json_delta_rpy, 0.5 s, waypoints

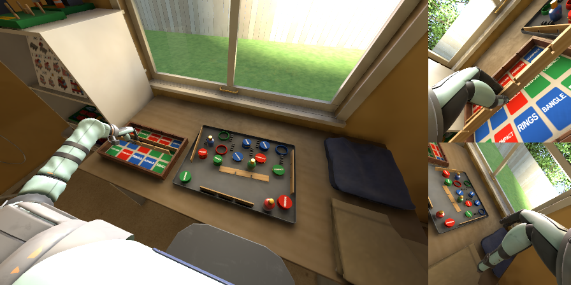R 298 -363 442, -1 0 -100, 92 39 -1, 81, tips 13 -10 103, 18 89 104, 3 90 105. L 408 556 118, 0 -6 -100, -100 4 0, 0, tips 12 -33 105, 17 -45 106, 3 -46 105. Camera 102 26 664, 60 22 -77, 32 -95 -2

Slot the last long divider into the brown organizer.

{"right": {"position": {"x": 0.3, "y": 0.1, "z": 0.3}, "rotation": {"roll": 0.1, "pitch": 0.0, "yaw": 0.0}}, "left": {"position": {"x": 0.4, "y": 18.5, "z": -23.5}, "rotation": {"roll": 0.3, "pitch": 0.2, "yaw": 0.0}, "thumb": {"thumb_x": 1.0, "thumb_y": -15.0, "thumb_z": -6.0}, "index": {"index_x": -0.2, "index_y": 10.7, "index_z": -4.5}, "middle": {"middle_x": 0.0, "middle_y": 4.0, "middle_z": -2.0}}}
